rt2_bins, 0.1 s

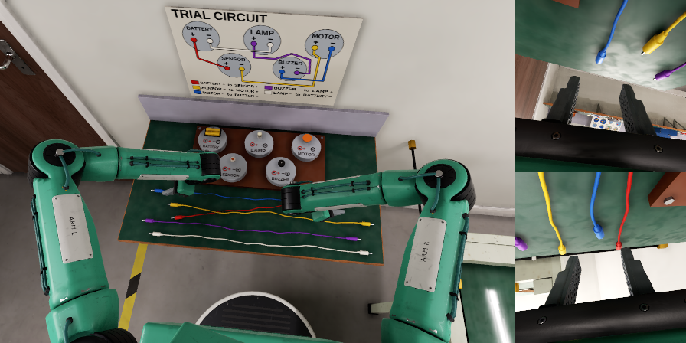R 534 -230 58, 23 -72 -65, 95 30 1, 46. L 543 323 70, -5 73 -68, -99 -11 -5, 46. Camera 167 -13 1047, 42 5 -91, 10 -100 -1

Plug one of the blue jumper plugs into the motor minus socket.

0 129 128 127 127 128 128 148 127 129 123 131 131 122 148
